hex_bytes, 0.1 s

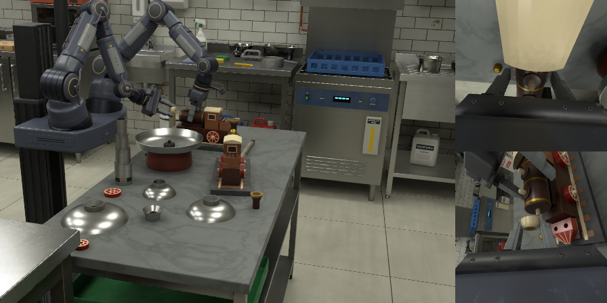R -221 522 2114, 82 45 35, -15 77 -62, 31. L -127 539 2089, -26 96 6, -24 0 -97, 72. Base. Camera 1441, 1 31 95, 100 -3 0

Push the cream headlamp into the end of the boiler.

7F182F824800800800FFF800800800800800800577800800800
